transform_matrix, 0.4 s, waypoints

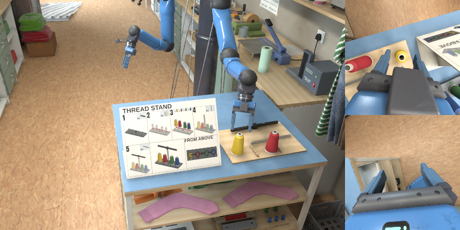R 430 -246 953, 41 -2 -91, -58 -78 -24, 94. L 590 732 1009, 41 23 -88, 49 -87 0, 64. Base. Camera 1669 1296 1836, -62 -56 -54, -68 74 2
right matrix: 0.706 -0.577 0.410 0.430 -0.626 -0.779 -0.020 -0.246 0.331 -0.243 -0.912 0.953; gripper: 0.094
left matrix: 0.771 0.491 0.407 0.590 0.431 -0.871 0.234 0.732 0.469 -0.005 -0.883 1.009; gripper: 0.064
base: 0.000 0.000 0.000

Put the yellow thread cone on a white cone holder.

left matrix: 0.767 0.495 0.408 0.591 0.437 -0.869 0.233 0.733 0.470 -0.001 -0.883 0.947
